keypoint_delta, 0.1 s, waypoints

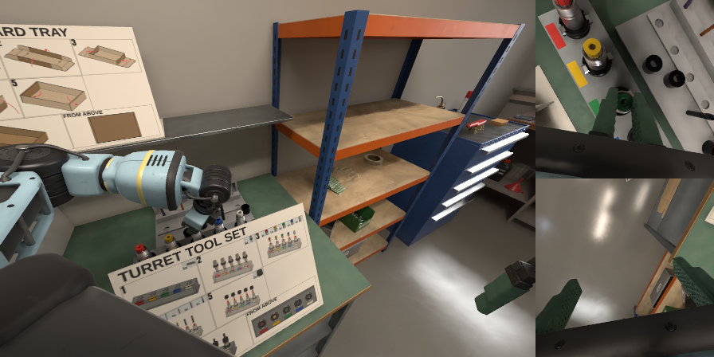R 360 300 85, -1 100 0, -87 -1 50, 110. L -220 448 375, -48 87 13, 26 0 97, 18. Base. Camera 603, 0 58 81, 100 0 0

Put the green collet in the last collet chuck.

R499500498502500503502500503 L499501499505499514498500489 B500500499
